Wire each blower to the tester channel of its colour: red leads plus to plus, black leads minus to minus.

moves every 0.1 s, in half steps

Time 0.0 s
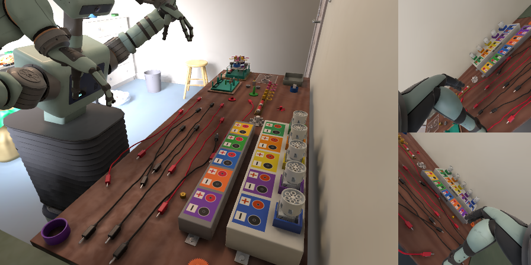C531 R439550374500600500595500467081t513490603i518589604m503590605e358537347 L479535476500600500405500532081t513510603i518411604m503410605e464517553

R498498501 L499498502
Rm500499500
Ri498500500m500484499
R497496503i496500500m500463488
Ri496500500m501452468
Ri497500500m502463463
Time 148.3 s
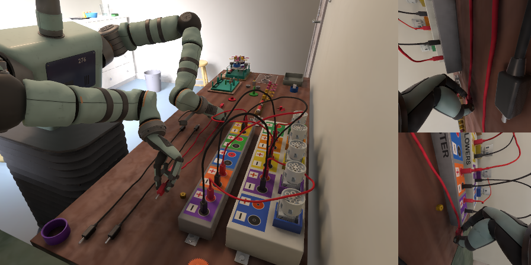C531 R479593347479576439592494462003t514528605i514548606m506538553e424532328 L521606453533566568409502541003t512471603i514450605m506462554e489525486

hold
hold
R499484502t501509497i501490496 L498472499498500501500t501494499i501506498
R499470504503500497500 L496446495494500500500
R498460507508498493500t500510497 L493426492483502499500t501493499i501507498m500500499
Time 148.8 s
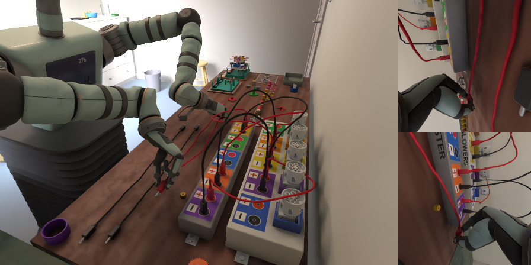C531 R480591348480577440592494462003t514527604i514548605m506538553e423530328 L521601452533567566409503542002t513471604i514450604m506462554e489521488

R498454507514496490500 L493416490471506500500i500507498e484446559
R499450504517496487500 L494412487465506500500t501492497i501508497
R499450504519498486500 L494412485463506501500t501489496i501510496
R499452504519498486500 L493416483463506501500t501487495i502512495
R501452504519496486500 L494416479465506500500t501485495i502514495
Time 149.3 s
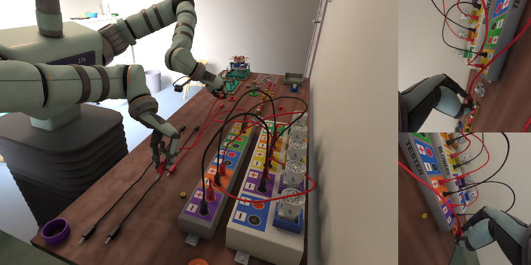C531 R480579349491587452592489463003t513528604i514548605m506538553e416525323 L519579447536585540412517544001t513470604i514451604m506462553e483508506

R501452504519496486500 L495418475465506500500t502488496i502512496
R499452504519498486500 L493422469465506500500t501493498i500507498
R499452502517498487500 L493426462465506500500
R501452502517496487500 L493430456463506501500i501507498e489488512
R501452502519496486500 L493438448462506499500e494488500
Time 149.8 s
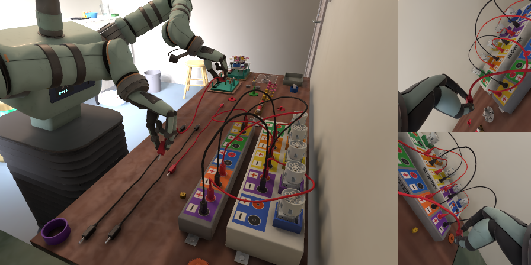C531 R481566351504595468592483464003t513528604i514548605m506538553e407521318 L518558436536593507414531540002t512470604i513450605m506462553e478504515

R500452500519496486500 L494448439462506499500
R499452498519496486500 L494462431463506501500i501509497
R501452498519498486500 L495474426463506501500t501490497i501511496
R503454495518498484500 L494488425465506502500t502488496i502513495
R503456491516496485500 L496500424466506506500t502485494i503514494
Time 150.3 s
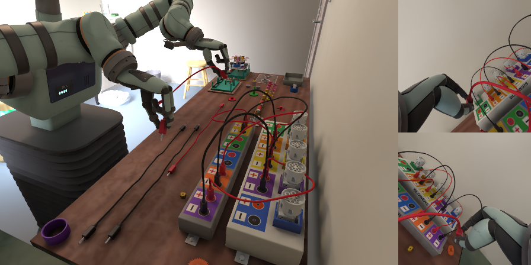C531 R482554351518597485590477463003t513528604i514548605m506538553e398519314 L517550416535590473415543532002t512471604i513451605m506462553e480505509

R507472481517496487500 L499512425474506518500t502483493i503516493
R510490472519496486500 L504522428481504528500t503481492i503518492e520520446
R510510470519496486500 L507536433484504532500t503482493e520526446
R511526474519498486500 L507546439485506534500e520532454
R513534481519498486500 L510556451485506534500
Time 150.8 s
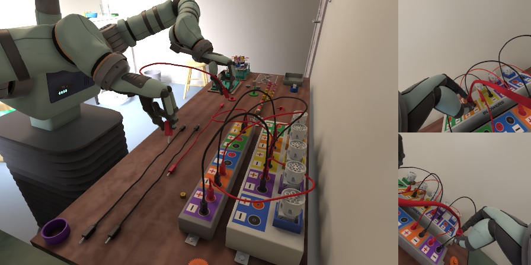C531 R486554344531595503588472462003t513528604i514548605m506538553e389523310 L517557396511589455408526529001t512470604i513451604m506462553e485511496

R512538486519496486500 L513564461485504534500
R512538490516496485500 L514568469485504534500
R512538490518496484500 L514574477486504531500
R512538490519496486500 L515580481490504524500
R510538493517498487500 L514582485494502514500e509556472
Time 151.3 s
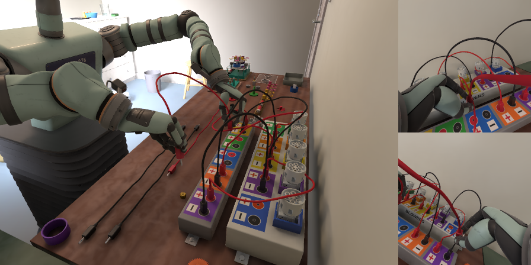C531 R490565341543588520586468460003t513528604i514548605m506538553e384532308 L521577386484582445405502531001t512470604i514451604m506462553e490526489

R507532496514498490500 L510568493
R504522499510498493500 L508550498t503480492i503518492
R502510499 L502526501t503483494i503516494
R501500502501500498500 L499506502t502490497i501510497
Lt502492498i499508498
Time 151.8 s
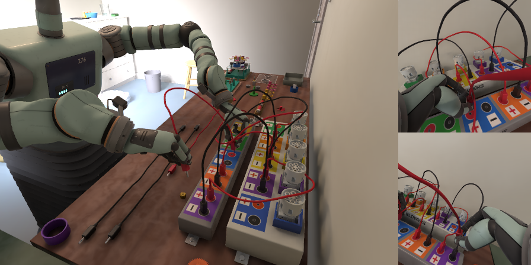C531 R492571340548583528584466458003t513528604i514548605m506538553e383536308 L523589385482581444405500531000t511469604i516451605m506462553e490533486

hold
Li500509497
hold
hold
R499496504
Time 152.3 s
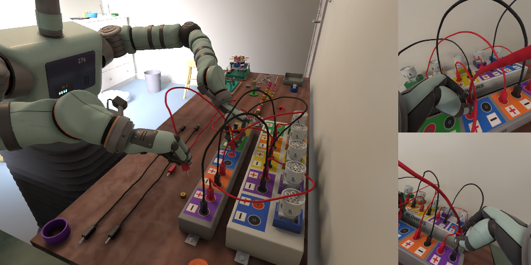C531 R492571340548583528584466458003t513528604i514548605m506538553e383536308 L523589385482581444405500531002t512471604i514450605m506462553e490533486

hold
hold
hold
hold
hold
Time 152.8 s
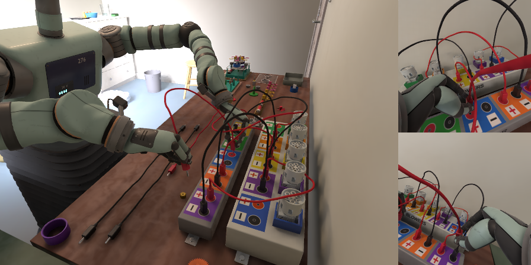C531 R492570340548583528584466458003t513528604i514548605m506538553e383536308 L523589385482581444405500531002t512471604i514450605m506462553e490533486

hold
L495500504
R498496499 L491504505
R503492480503500503500 L493506504
R511486461506500507500 L497506503
R527480442509498508500 L499506504
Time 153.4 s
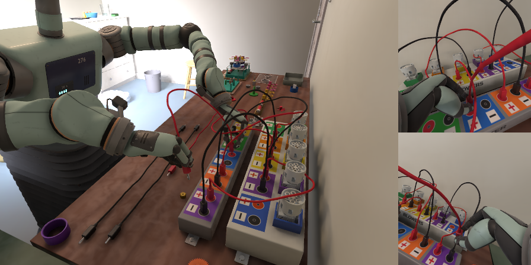C531 R493569336546584530585469457003t513528604i514548605m506538553e383535308 L522591385482581444405500531002t512471604i514450605m506462553e491535487

R545478434512498511500 L502504508
R568482447514500511500t501511496
R586490466514500511500t502513495i502488495 L499500504
R594498487514500511500t502515494i502486494e607518537 L497500503500494500500t500490496
R595506505514500511500t502517494i502483493 L497500503500490500500t500487496i502512496
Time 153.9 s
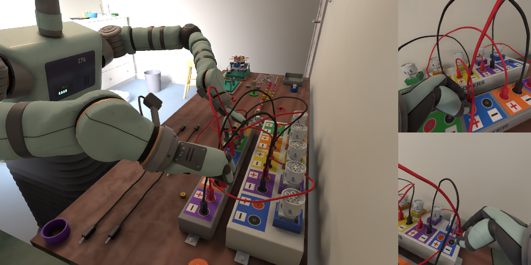C531 R512567324536583542588484456002t513528604i514548605m506538553e401535313 L523592386483581444404500529002t512471604i514450605m506462553e491535487

R588514524512498511500t502519493i503482492 L497498503500488500500t500486495i502514495
R578524539512498511500t503521492i504480491 L497498503500486500500t501484494i502516493
R551544545512500511500 L497498503500486500500t501482493i502518492
R525562541509500510500 L496498501500486500500t502480492i504520491
R507562525506500507500t502517494i503483493m500500499 L496498501500486500500i504519491
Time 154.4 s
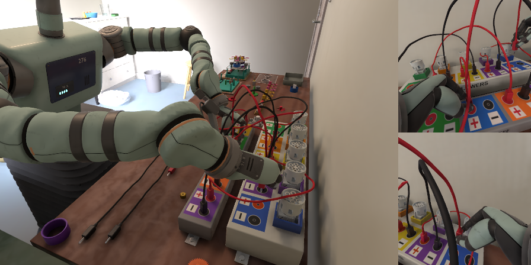C531 R530577332527581552590499456001t513529604i513548605m506538553e422542327 L522592386490581442401500517001t511470604i513451605m506462553e491537487

R501548512t501511497i502489496 L496496501499486498500
R497524505t501508498i501490497 Lt502482493i503517493
R497506505i500490496 L498498501500498500500t501488496i502511496
Rt501510497i501489496 L499498502t501491497i501507497
R497496503t501511497
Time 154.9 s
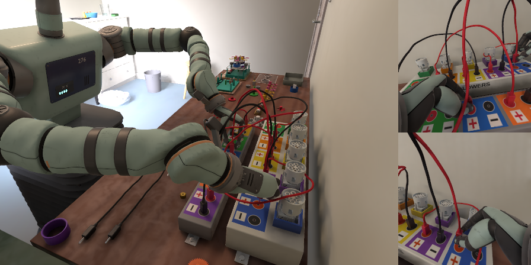C531 R530584334526581553590500456003t513528605i514548605m506538552e424546328 L522592386494581442401500511001t511470604i513451605m506462553e491538486

hold
Li502509497
hold
R494500502
R494506502
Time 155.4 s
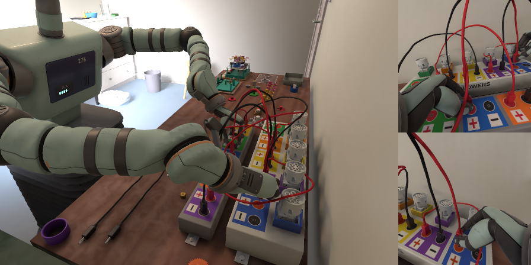C531 R530585333526581553590500456002t513528605i513548605m506538552e423546328 L522592386494581442401500511001t511470604i514450605m506462553e491538486

R496508501
R496506501
R496504501
R496504499
hold
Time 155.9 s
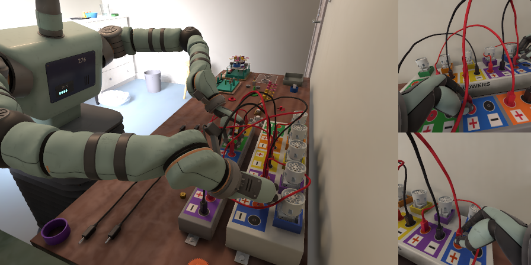C531 R530587333526581553590500456002t513528605i513548605m506538552e423548328 L522592386494581442401500511001t511470604i514450605m506462553e491538486

Rt501512496i502488496
R496498501t501514495i502486495
Rt501516495i503484494
Rt502521492i504479491m500500501 Lt501490496i501511496
R497502503t503531485i506470483 L498498501t501485494i502515494
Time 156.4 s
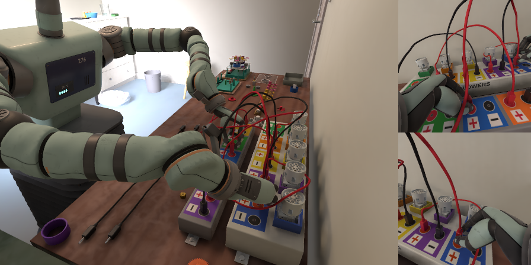C531 R530587333526581553590500456002t513528604i514547606m506538552e423548328 L522592386494581442401500511001t511470604i514450605m506462553e491538486

R497504503t505535480i507466477 L498502501i502516494
R497506503i507466477 L499506502
R496510501t505535480 L499510502t502483494i502517493
R496514501 L498514501t503480492i504521491
R497518503 L496518501t503476489i505524488
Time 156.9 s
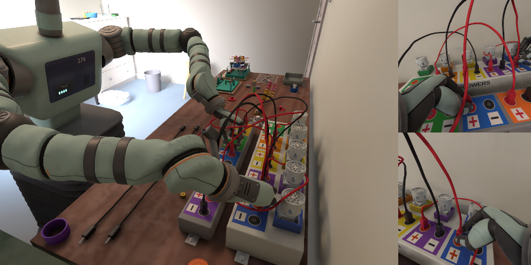C531 R529589333526581553590500456000t513529604i514547606m506538553e423549328 L522594386494581441401500511000t511469604i513450605m506462553e491539486

R497520503 L498520501t503474487i505527486
R498518501 L498520501t503471485i506530483e500508492
R497518503 Lt504469482i507533480
Lt503470483
R499516502t504534481i507464477 Li506533480
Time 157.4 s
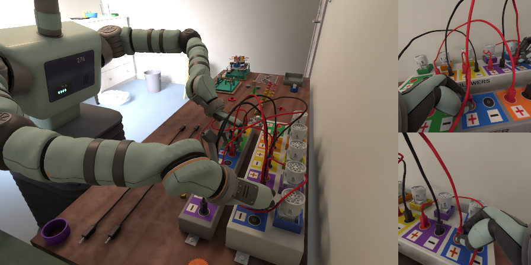C531 R529590333527580553590499456000t514531604i514548606m506538553e423550328 L522595386494581441401501511000t513468603i514450605m506462553e491540485

Lt502470483
Rt503533482i507464477 Lt501477489i504526487
R499506502t502525489i505472485m500500502 L498506501t500492497i501510497
R497500503t500507497i501491495m500497504 L497500503t500501500i500499500
R497498503t499494500i499506499m499499508 L499496502t500501500
R494492500t499492500i499508499 L497490505t500502500i500499500
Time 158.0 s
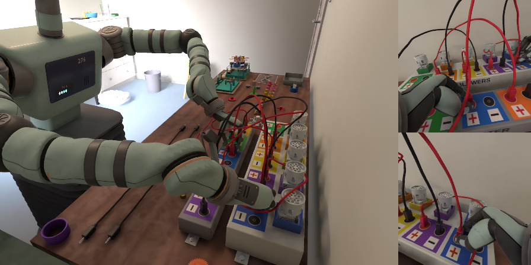C531 R529590333526581553590500456001t514529604i514549605m506536557e423550328 L522595386494581442401500511002t513470603i514448606m506462553e491539486

R486472489t499492501i499509500m499501506 L497468518t500502500i500498500
R477448480t499495501i499505501e487472485 L495446533499500498500t500504500i500496500
R467430472499500496500t500499500i500501500m500501503e474464476 L489430547497500490500t500503500
R460420470496500495500i500499500 L484424553499500484500t500504501i499499500m500501504
R458422477484500496500t500501500 L482430545508500477500t500504501i499500500m500500505
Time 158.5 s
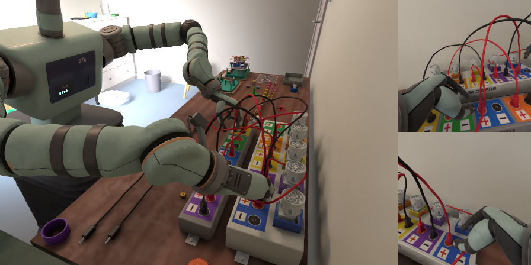C531 R523577327528581552590497456012t513522604i513557605m505537564e416542321 L521581396499581441401507511008t513474604i514444606m506463553e490531497

R458430483475500499500 L481440535517500472500m500500505
R457434490469502501500m500499499 L480444531521500471500m500499504e492454507
R455436495467502501500 L478444532523498472500
R448442499467502501500 L474444533523496472500t500501500
R442448501465502502500m500500499 L472446531523494472500m500500502
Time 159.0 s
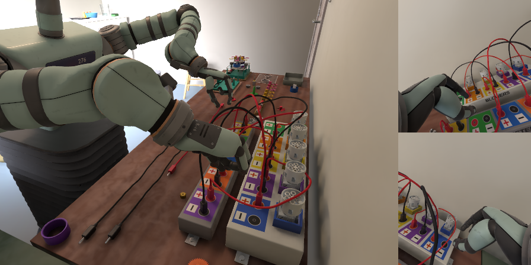C531 R511560323529592526589485457011t513522605i513556605m505536563e403528315 L516566405523587456406531513011t513477604i513444606m506462559e487519500

R433462505466502506500 L469446536527494479500
R428476509468504512500 L467448543532492488500
R424488512469504515500 L465460550535492492500m500500501
R423500515469504515500 L462474555535492492500e479454494
R424510516469504515500 L463494557536492494500e481458493
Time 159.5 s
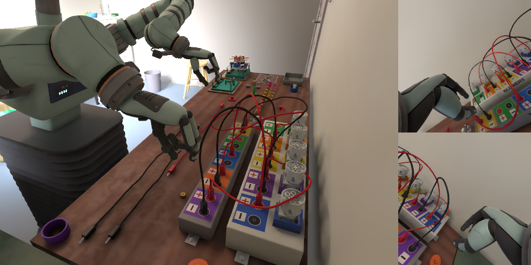C531 R491554324521598495589479459011t513522605i513556605m505537563e390519312 L507555418537591484410540518011t513477604i513444606m506462561e482505501

R424518518469504515500 L464512554537492497500m500501501e488472487
R428526519472504519500 L469528549537492504500
R432530518473504523500 L475540541537492506500
R436538517473504523500 L481548533538494508500
R441544518473504523500 L483552528536496508500
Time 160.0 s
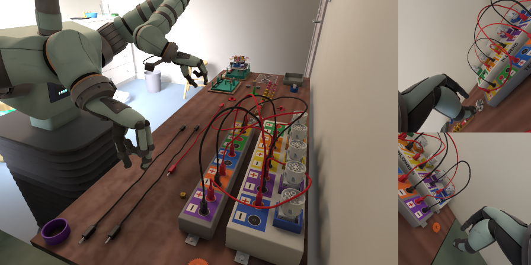C531 R472562327505595468590482461011t513522605i513556605m505537563e384518311 L500563431536592518408531525011t513477604i513444606m506463562e480500496

R446552516474504524500 L486554523536496508500
R453560516472502525500e535504506 L489558518536498508500
R458566514472502525500e543508506 L489562514536498508500
R466566512473502523500 L493562511535500506500
R474570510473500523500 L493562506535500506500
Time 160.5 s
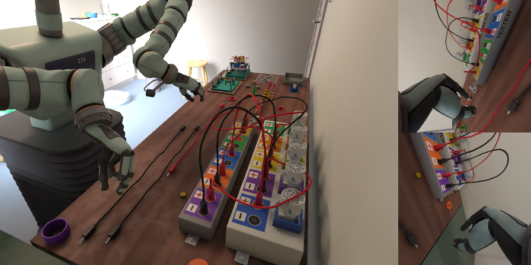C531 R459578329485582445592491463011t513522605i513556605m505537563e393520312 L497580437529582549406515531011t513477604i513444606m506463562e482505481

R480574510473500521500 L493564506535502506500
R486576508474500518500 L495566504535502504500
R490574507477500515500 L497566503532502503500
R493562504486500508500 L496558501519502501500
R495546504 L497548503e510550485
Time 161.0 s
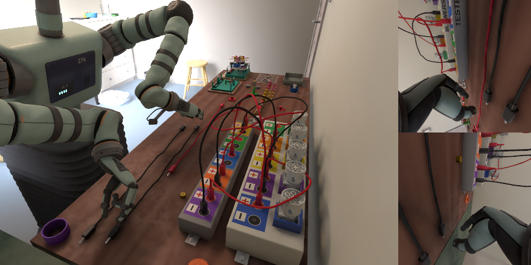C531 R455598330474566429593497464011t513522605i513556605m505537563e408531317 L496598438527565570406502534011t513477604i513444606m506463562e483516465

R497522503 L497526503
R497504505
hold
hold
R500512500 L499514502
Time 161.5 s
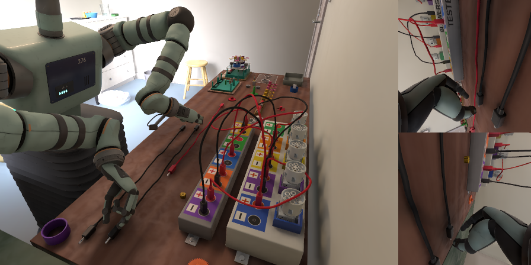C531 R455601330474566429593497464011t513522605i513556605m505537563e409533317 L496601438528566570406502535011t513477604i513444606m506463562e484520464

R500526500500502500500 L501530504
R500526500 L501528502
R501518502 L498518501
R499506502 L497508503
hold
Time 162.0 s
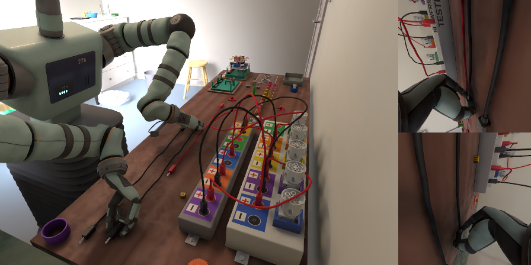C531 R455607330474566429593497463011t512523604i513556605m505537563e411537317 L496607438528566570406502535011t512477604i513444606m506463562e484525463

L499500502
Rt501500500
Rt501503500i500498500 Lt501498500i500503500
Rt501505500i500496500 L499498502t501496500i500506500
Ri500496500 L499496502
Rt501505500i500496500 Lt501495500i501507499
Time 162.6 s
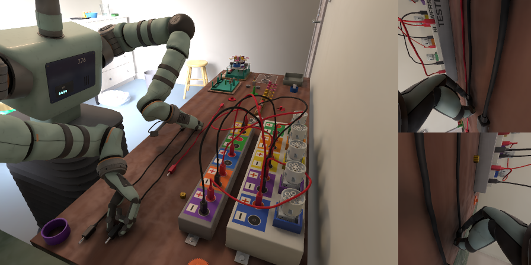C531 R455607330474566429593498463007t512526605i513553605m505537562e410537317 L496607438528566570406502535006t512474604i513448606m506463562e484525463

Rt501505500i500495500 Lt501496500i501507499
Rt501505500 Lt501496500i501506500
Rt501502500i500498500 Lt501497499i501504499
R499492502t501507498i501494498m500500499 L499492502t502491497i502509496m500500498
R499488502t502512495i502489495m500500497 L501488502t502489496i502511495m500500497
